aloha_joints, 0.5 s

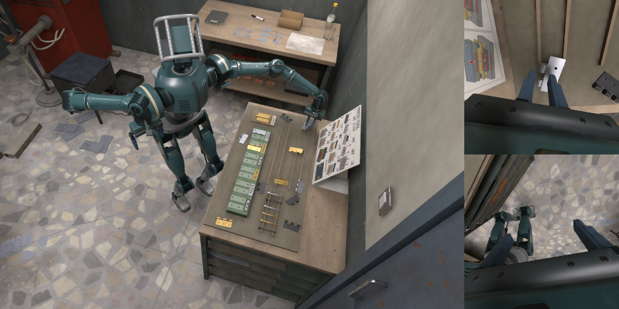R joints 19 118 16 126 -47 100 -141, 257 -328 350, 0 0 -100, 0 -100 0, 110. L joints 89 63 -116 44 -63 73 -95, 471 596 40, 3 -13 -99, -94 -34 1, 23. Torso joints 419. Base. Camera 1074 -604 1317, -44 42 -79, 64 77 5
[1.559, 1.104, -2.020, 0.770, -1.091, 1.274, -1.654, 0.21, 0.329, 2.057, 0.272, 2.196, -0.820, 1.747, -2.462, 1.00, 0.419, 0.000, 0.000, 0.000]

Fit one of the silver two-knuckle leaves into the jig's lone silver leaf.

[1.534, 1.095, -2.016, 0.761, -1.081, 1.257, -1.660, 0.00, 0.328, 2.057, 0.272, 2.196, -0.819, 1.747, -2.462, 1.00, 0.419, 0.000, 0.000, 0.000]
